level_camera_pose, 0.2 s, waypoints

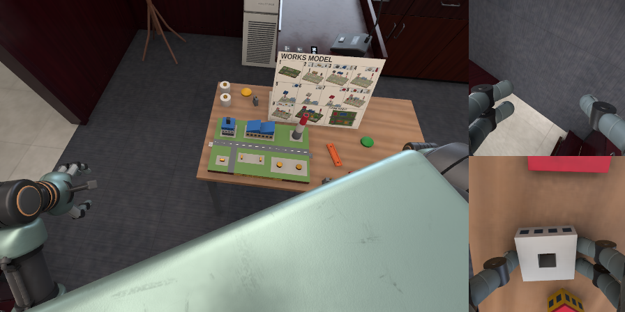R 613 809 314, 17 99 2, -9 0 100, 54, tips 0 -35 145, 12 35 147, -12 35 146. L -389 525 181, -18 89 42, 19 45 -87, 66, tips 0 42 145, 12 -41 147, -12 -41 147. Base. Camera 830, 0 89 46, 100 0 0
R653702329517599502491500600054t500500500i500500500m500500500 L403631295482589542519545413066t500500500i500500500m500500500 B500500500

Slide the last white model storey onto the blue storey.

R653703329517598502491500600035t500513498i500489498m500489498 Lt500501500i500499500
